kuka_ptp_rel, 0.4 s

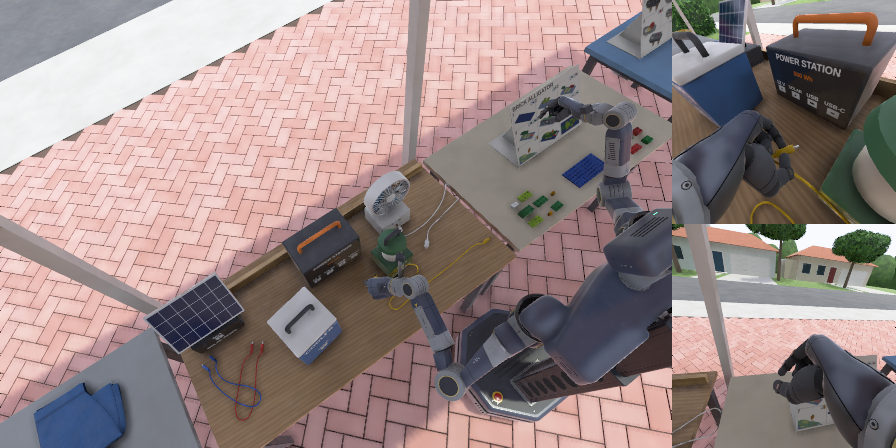R joints 49 66 -20 92 47 -90 34, 580 -366 369, 43 40 -80, 87 -43 25, 0, tips 15 35 125, 16 58 125, 6 43 74, -10 40 66, -22 39 60. L joints 83 52 -82 102 23 -72 85, 514 429 88, 40 -20 -90, -44 -90 0, 1, tips 17 -35 106, 18 -56 108, 6 -45 63, -10 -43 55, -22 -42 51. Torso joints 552. Base. Camera 92 682 1426, 47 -17 -87, -53 -84 -13

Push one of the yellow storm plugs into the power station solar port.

R: PTP_REL {A1 -0.03, A2 0.41, A3 0.10, A4 -0.14, A5 0.12, A6 -0.22, A7 0.13}
R: GRIP(0.6)
L: PTP_REL {A1 -10.85, A2 2.53, A3 6.90, A4 -19.88, A5 -3.18, A6 2.66, A7 9.42}
L: GRIP(0.0)
L: SET_thumb({thumb_x 0.5, thumb_y -4.9, thumb_z -3.1})
L: SET_index({index_x 2.0, index_y 5.1, index_z -2.9})
SET_torso({t1 -2.4})
